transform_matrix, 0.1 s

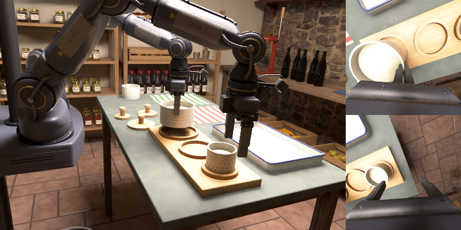R 493 -519 161, 0 0 -100, -30 -95 0, 98. L 494 -161 130, 0 0 -100, -43 -90 0, 5. Base. Camera 112 -1017 417, 38 87 -31, 92 -38 5
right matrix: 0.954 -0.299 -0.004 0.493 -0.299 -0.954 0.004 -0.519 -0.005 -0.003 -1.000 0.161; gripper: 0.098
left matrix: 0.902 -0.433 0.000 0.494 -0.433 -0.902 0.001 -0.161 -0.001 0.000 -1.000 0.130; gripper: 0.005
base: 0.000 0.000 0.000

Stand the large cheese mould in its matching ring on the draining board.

right matrix: 0.955 -0.298 -0.003 0.493 -0.298 -0.955 0.001 -0.517 -0.004 0.000 -1.000 0.163
left matrix: 0.902 -0.432 0.005 0.494 -0.432 -0.902 0.009 -0.158 0.001 -0.010 -1.000 0.132; gripper: 0.000
base: 0.005 -0.018 -0.011
